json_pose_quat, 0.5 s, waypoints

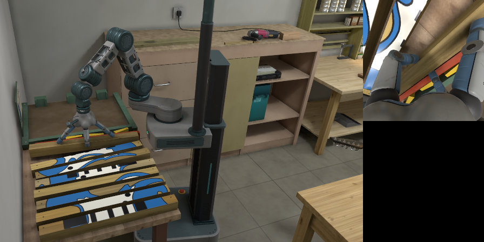R 469 139 881, 0 0 -100, 17 -99 0, 37, tips 0 -27 156, 122 0 140, 0 29 157, -122 0 140. Base. Camera 285 1529 1770, -17 -86 -49, -99 16 6
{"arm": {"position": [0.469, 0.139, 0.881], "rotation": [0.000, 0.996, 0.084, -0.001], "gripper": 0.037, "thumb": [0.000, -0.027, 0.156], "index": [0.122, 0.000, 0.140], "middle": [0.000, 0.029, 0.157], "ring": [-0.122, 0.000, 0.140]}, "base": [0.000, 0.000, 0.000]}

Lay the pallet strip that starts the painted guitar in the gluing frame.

{"arm": {"position": [0.483, 0.091, 0.937], "gripper": 0.023, "thumb": [0.000, -0.003, 0.144], "index": [0.116, 0.000, 0.145], "middle": [0.000, -0.008, 0.135], "ring": [-0.115, 0.000, 0.145]}, "base": [0.000, 0.000, 0.001]}
